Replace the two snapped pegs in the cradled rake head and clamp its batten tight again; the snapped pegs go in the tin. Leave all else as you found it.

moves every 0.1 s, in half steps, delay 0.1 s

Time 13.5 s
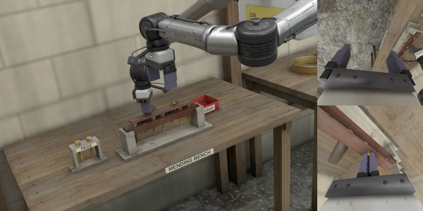C522 R466667646499600500494500400003e506595712 L489602549500600500452500588094e552563498

R502500502500424498500
R498498500500470500500
hold
hold
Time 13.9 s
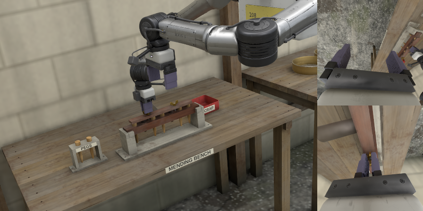C522 R467667646500600500548500413011e504593712 L489602549500600500452500588094e552563498

hold
hold
R500488500500528500510
R500478500500558500500
R500482500500590500500
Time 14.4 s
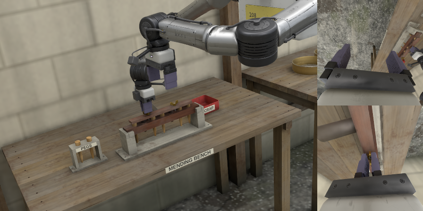C522 R466666646500600500542500409010e505593713 L489602549500600500452500588094e552563498

R500494500500612500500
R502500500500622500500
R500500500500624500500
R500500500500626500500
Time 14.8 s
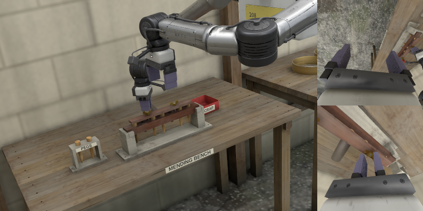C522 R466664646500600500471500404021e507595713 L489602549500600500452500588094e552563498

R500500500500626500500e520530495
R500500500500624500500
R502500500500624500500
R500500500502624500500
